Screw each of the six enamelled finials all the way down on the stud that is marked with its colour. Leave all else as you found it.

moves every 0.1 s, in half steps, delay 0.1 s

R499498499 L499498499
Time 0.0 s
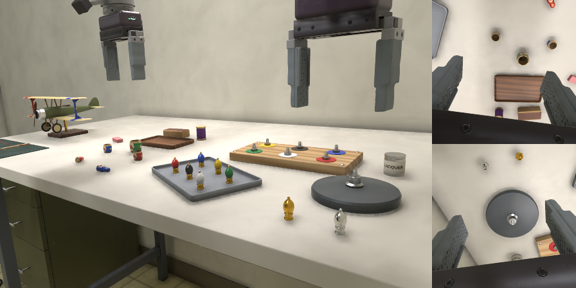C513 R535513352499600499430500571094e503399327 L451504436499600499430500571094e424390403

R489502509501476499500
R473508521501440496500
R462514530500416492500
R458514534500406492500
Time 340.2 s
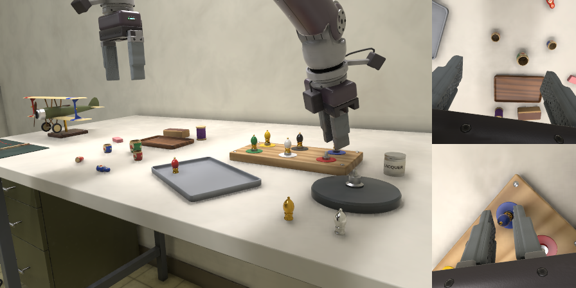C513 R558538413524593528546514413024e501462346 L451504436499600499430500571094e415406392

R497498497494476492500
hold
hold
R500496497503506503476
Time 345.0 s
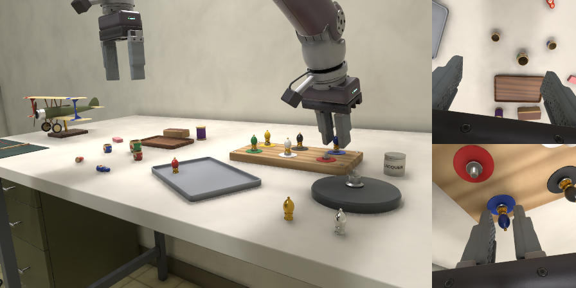C513 R558539413525593529428498569024e501461346 L451504436499600499430500571094e415406392

R499498499470388465500
R499498496470388465500
R499498496470390465500
R499496499472390463500e499510499 Le501500501
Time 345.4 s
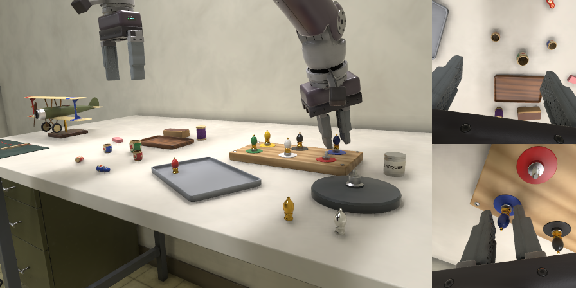C513 R558538413524593528407530481024e501462346 L451504436499600499430500571094e415406392

R499498499472388463500
R497498497470388465500
R499498496470390465500
R499498496472390463500
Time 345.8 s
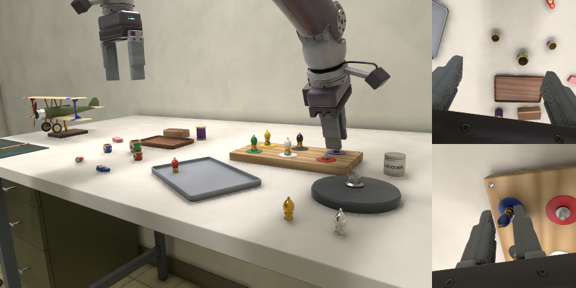C513 R558538413524593528453537420024e501463346 L451504436499600499430500571094e415406392

R497498497472388463500
R499496499470388465500
R499496499473398468500
R499498499484436479500
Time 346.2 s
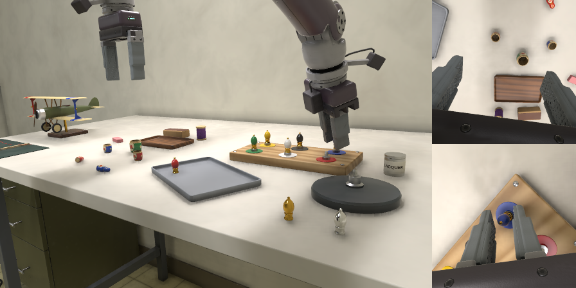C513 R558538413524593528547514413024e501462346 L451504436499600499430500571094e415406392

R497500497494476492500
hold
hold
R500496497501506501476
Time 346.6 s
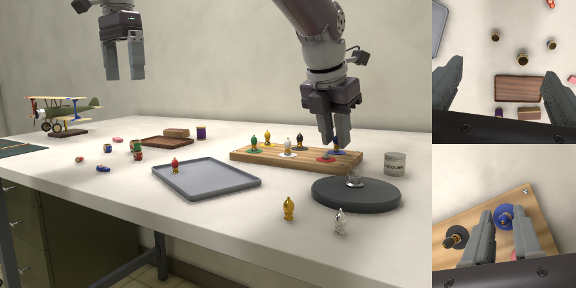C513 R558539413524593528563507423024e501462346 L451504436499600499430500571094e415406392

R500496497506516506500
R500498497514552517500
R497498497524590530500
R499496499528608534500
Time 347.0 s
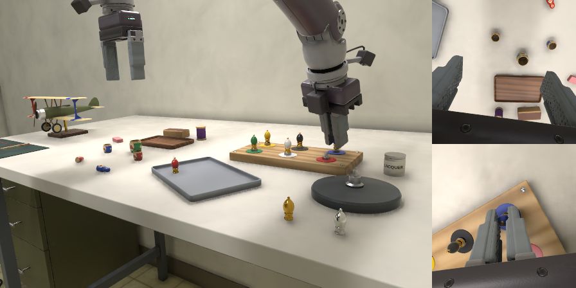C513 R558538413524593528548514413012e501462346 L451504436499600499430500571094e415406392

R499498499530612535500
R499498499533612535500
R499498499533612535500
R499500499533612535500
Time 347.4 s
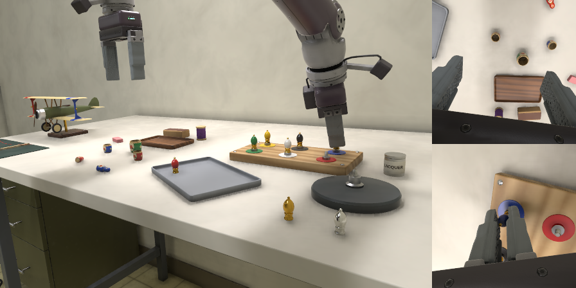C513 R558538412524593528455536418013e501462346 L451504436499600499430500571094e415406392

R499500499531610534500
R499500499531610534500
R499500499530612535500
R499500499530612535500
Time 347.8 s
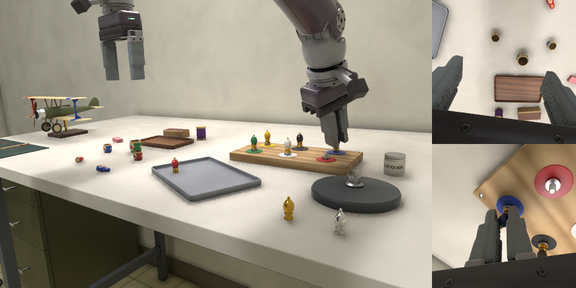C513 R558538412525593528405528489013e501462346 L451504436499600499430500571094e415406392

R499500499530610535500
R500500500531610534500
R500500500531612534500
R500498500531610537500e500514497 Le501500501
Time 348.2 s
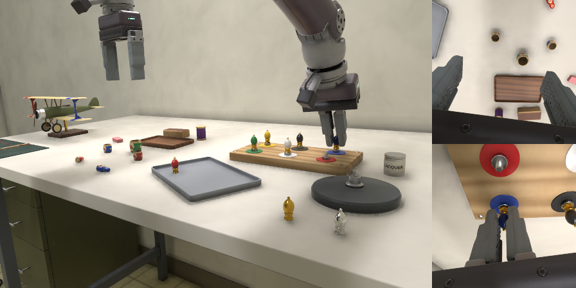C513 R558538412525593528420503560012e501462346 L451504436499600499430500571094e415406392

R500498500531610537500
R500498497531612534500
R500498497531612534500
R500498497533610535500
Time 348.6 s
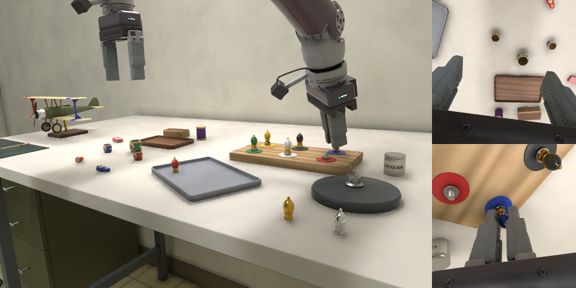C513 R558538413525593527493474596013e501463346 L451504436499600499430500571094e415405392

R500500497533610535500
R500500497533612535500
R499500499531612534500
R499500499531612534500
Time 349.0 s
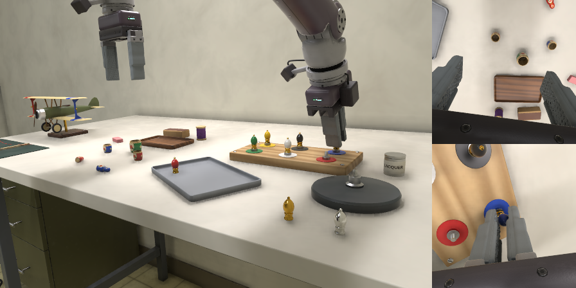C513 R558538412524593528571464560013e501463346 L451504436499600499430500571094e415405392

R500502497531612534500
R500502497530610535500
R500502497527602532500
R499500499516560518500
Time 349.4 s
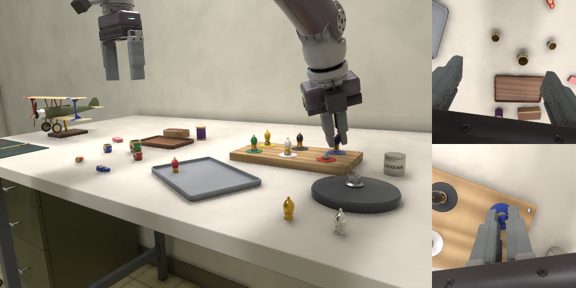C513 R558538412524593529596482478012e501462346 L451504436499600499430500571094e415405392

R499500499503508503512
R499500499487452484500
R500498497476410470500
R497496497472392466500
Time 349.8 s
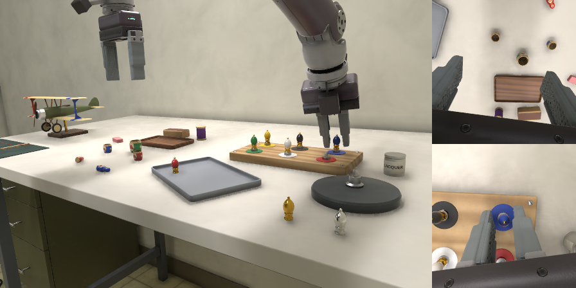C513 R558539413524593528593485467024e501462346 L451504436499600499430500571094e415405392

R497496497472390466500
R497498497470388465500
R500498497470388465500
R499498499470388465500
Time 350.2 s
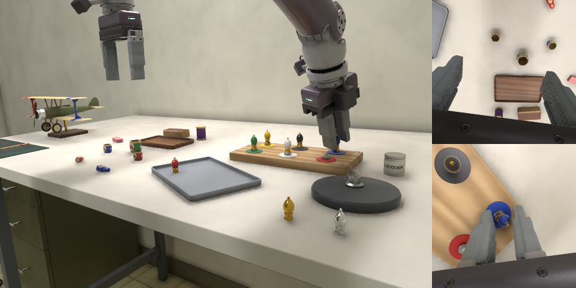C513 R558539413524593528573463558024e501462346 L451504436499600499430500571094e415405392

R499496499470390465500
R497496497470390465500e499508499 Le501500501
R499498496472390466500
R499498496472388466500
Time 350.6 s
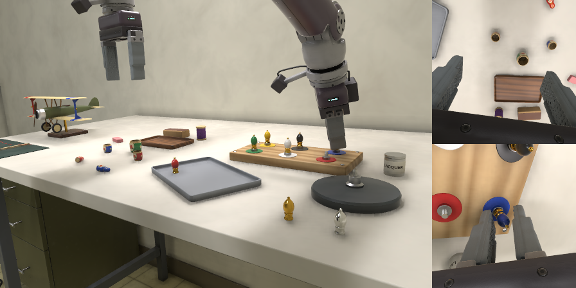C513 R558539413524593528506470595024e501463346 L451504436499600499430500571094e415405392

R497498497470388465500
R499498499472390463500
R497498497472390463500
R499498496470390465500
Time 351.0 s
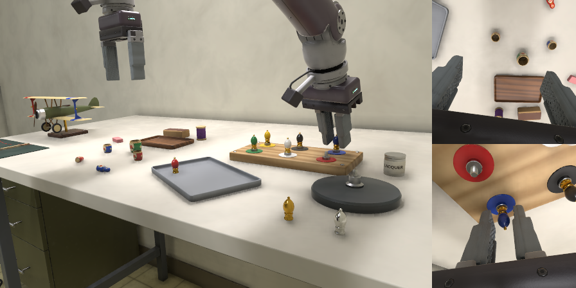C513 R558539413524593528428498569024e501463346 L451504436499600499430500571094e415405392

R500496497470390465500
R499498499470388465500
R497498497470388465500
R497498497472390463500
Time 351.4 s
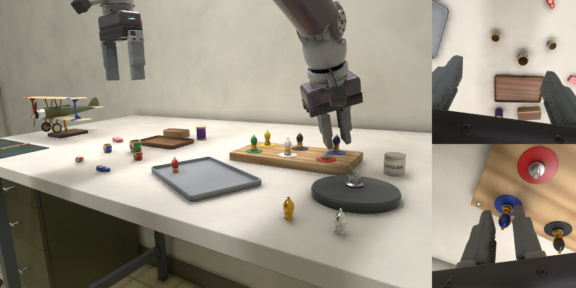C513 R558539413524593528407530481024e501463346 L451504436499600499430500571094e415405392

R497496497472390463500
R497498497470390465500
R500498497470388465500
R500498497470388465500
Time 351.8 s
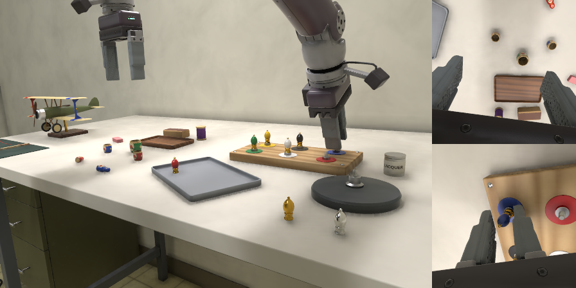C513 R558538413524593528452537420024e501462346 L451504436499600499430500571094e415405392

R499496499472390463500
R497498497472390463500
R497498497473396468500e499510499 Le501500501
R499498499483434480500
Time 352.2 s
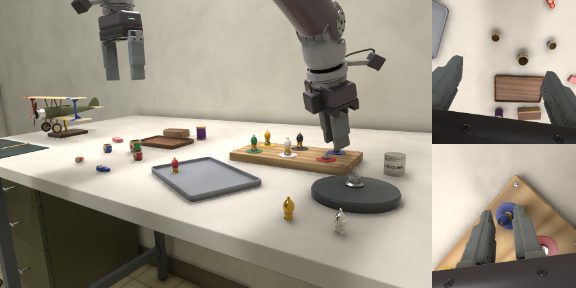C513 R558539413525593528546515412024e501462346 L451504436499600499430500571094e415405392

hold
R499498496
hold
hold
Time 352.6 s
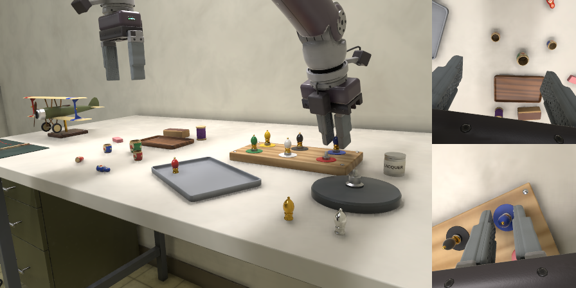C513 R558539413524593528563507423024e501463346 L451504436499600499430500571094e415405392

hold
hold
R499498499501504501476
R499498499504516504500
R497498497514554517500
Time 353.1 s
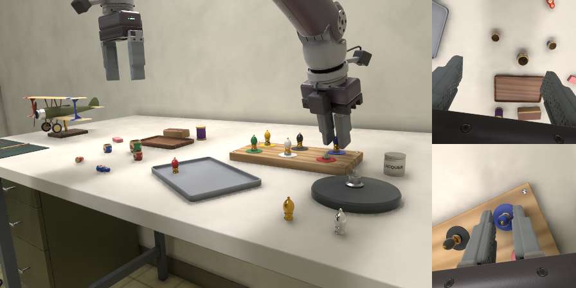C513 R558539413524593528560509421013e501463346 L451504436499600499430500571094e415405392

R497498497526590528500
R497496497528608534500
R497498497530612535500
R499498499533610535500
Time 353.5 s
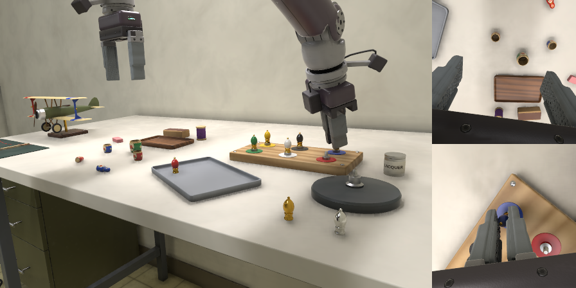C513 R558539413525593527507527404013e501462346 L451504436499600499430500571094e415405392

R499498499533610535500
R499500499533612535500
R499500499533612535500
R499500499533612535500
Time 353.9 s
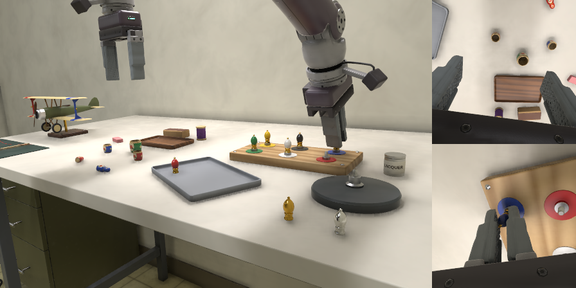C513 R558538412524593528428536441013e501462346 L451504436499600499430500571094e415405392

R499500499530610535500
R499500499530610535500
R500500500530612535500
R499500499530612535500
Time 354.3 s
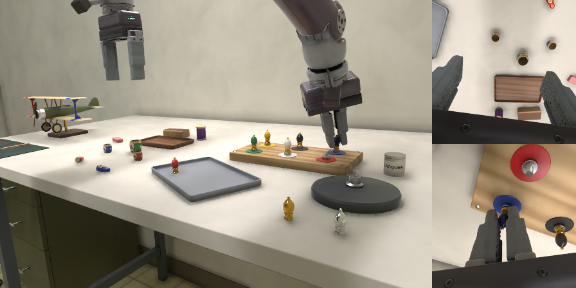C513 R558538412524593528404518522012e501462346 L451504436499600499430500571094e415405392

R500500500530610535500
R500498500531610537500
R500498500533612535500e500508497
R501498499531612534500
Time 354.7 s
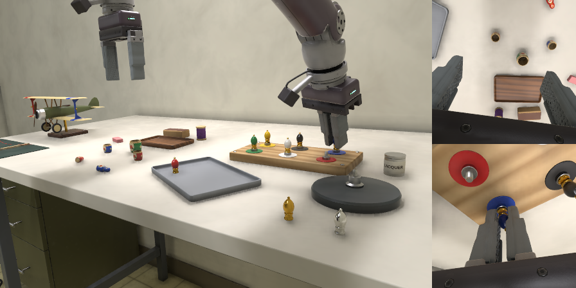C513 R558539412524593528452486587012e501463346 L451504436499600499430500571094e415405392

R500498497533612535500
R499498499533610535500
R499498499533610535500
R499500499533612535500
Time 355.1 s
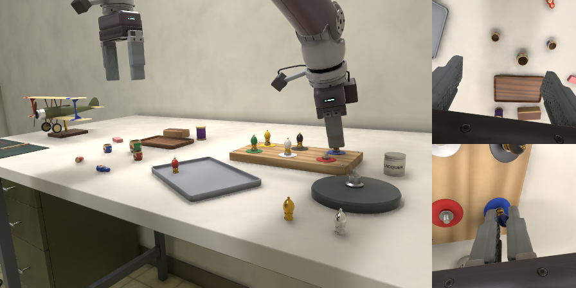C513 R558539413524593527537465586013e501463346 L451504436499600499430500571094e415405392

R500500497533612535500
R500500497531612534500
R500502497528610534500
R500502497528610534500
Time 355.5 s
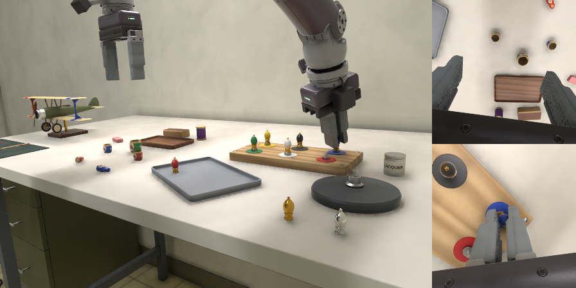C513 R558538413524593529593470520013e501462346 L451504436499600499430500571094e415405392

R499502499527604532500
R499500499516562518500
R499500499503508503512
R499500499487450484500
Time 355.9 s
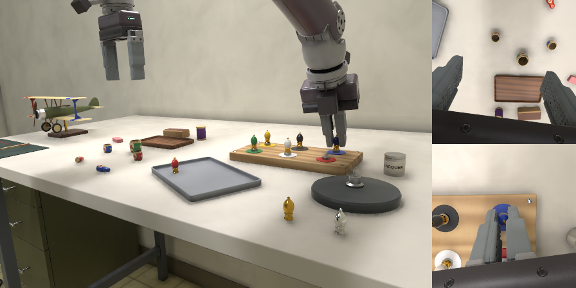C513 R558539412524593528587491452012e501462346 L451504436499600499430500571094e415405392

R499498499477410472500
R499496499473392465500
R500496497472388463500
R499496496470388465500
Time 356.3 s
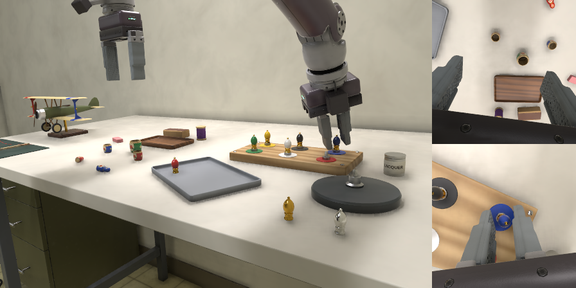C513 R558539413525593529594470518024e501462346 L451504436499600499430500571094e415405392

R497498497470388465500
R499498499470390465500
R499498499470390465500e499514499 Le503500503
R497496497470390465500
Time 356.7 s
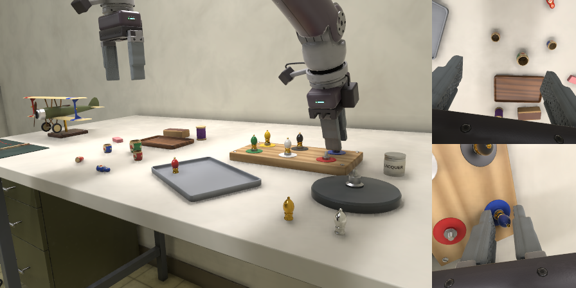C513 R558539413525593528539464585024e501463346 L451504436499600499430500571094e415405392

R497496497470388465500
R499498496470388465500
R499498496470390465500
R497498497470390465500
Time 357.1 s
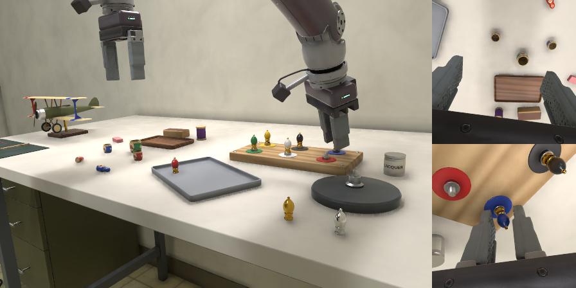C513 R558539413524593528454485588024e501463346 L451504436499600499430500571094e415405392

R497498497470388465500
R497498497470388465500
R500498497470390465500
R500498497470390465500
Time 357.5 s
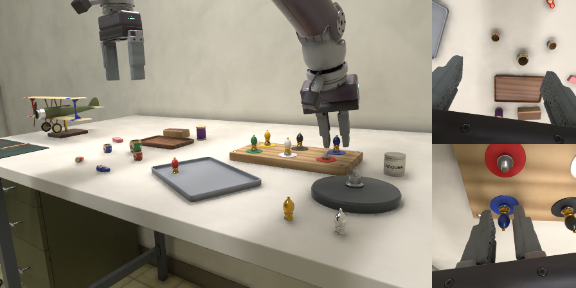C513 R558539413524593528407514534024e501462346 L451504436499600499430500571094e415405392

R497498497470390465500
R497496497470390465500
R497496497472388463500
R499498499473388465500
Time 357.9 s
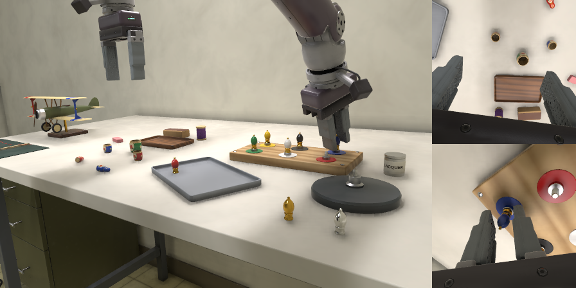C513 R558539413524593528420536451024e501462346 L451504436499600499430500571094e415405392

R500498497470390465500
R499498496470390465500e499514499
R499496499470390465500
R499498499470388465500
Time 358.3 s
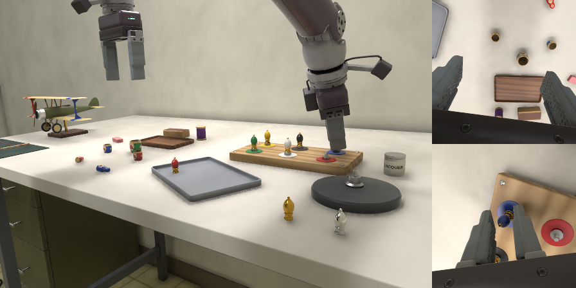C513 R558539413524593528494531405024e501463346 L451504436499600499430500571094e415405392

R497498497473396468500
R499498496484434479500
hold
hold
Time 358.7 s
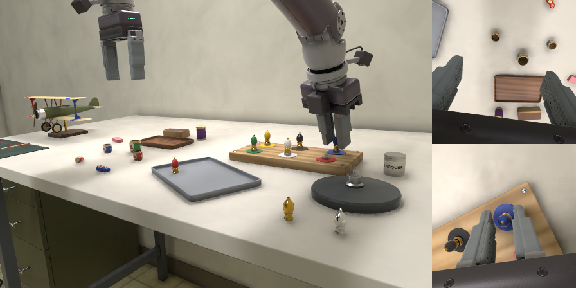C513 R558539413524593528561508421024e501463346 L451504436499600499430500571094e415405392

hold
R499498499501504501476
R497498497504516504500
R497498497514552517500
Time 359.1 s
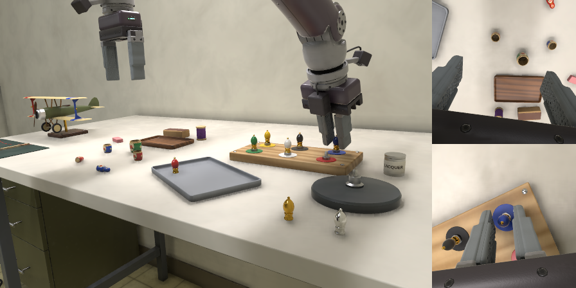C513 R558539413524593529560509421013e501463346 L451504436499600499430500571094e415405392

R497498497523588528500
R497498497528604534500
R497498497530608535500
R497498497530610535500
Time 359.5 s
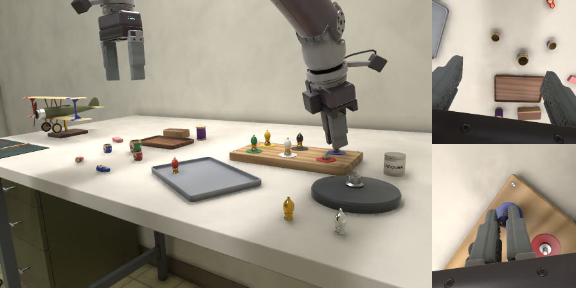C513 R558539413525593528498529404013e501463346 L451504436499600499430500571094e415405392

R499500499531608534500
R497500500531608534500
R497500500531608534500
R497500500531608534500
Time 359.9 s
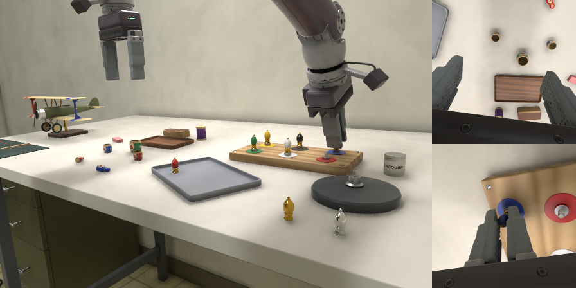C513 R558539412524593527424536446013e501463346 L451504436499600499430500571094e415405392

R499500499531608534500
R499500499528608534500
R500500500527602532500
R500500500523582525500
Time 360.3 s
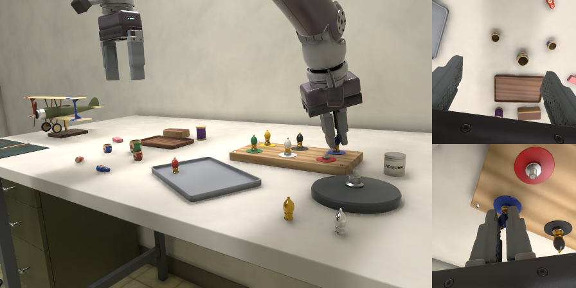C513 R558539412524593528403520516012e501462346 L451504436499600499430500571094e415406392

R500500500518558518500
R500500500513540513500
R500500500509526508500
R500498500504512504500
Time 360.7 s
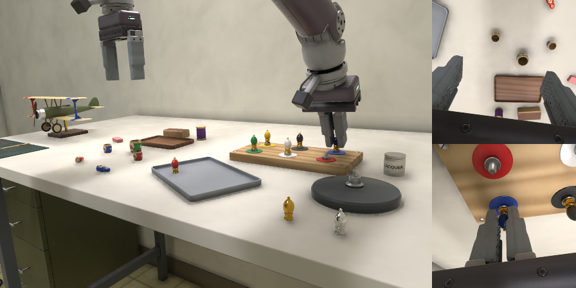C513 R558539412524593528422502563012e501462346 L451504436499600499430500571094e415406392

R500498500501504501500
hold
hold
R500498500507522507500
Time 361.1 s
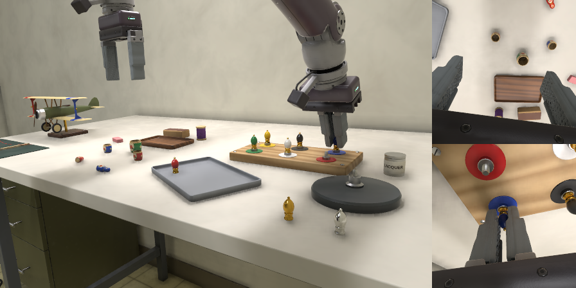C513 R558539412524593528425500566012e501463346 L451504436499600499430500571094e415406392

R500498500514546514500
R499500499520572523500
R499500499524590530500
R499498499527598532500
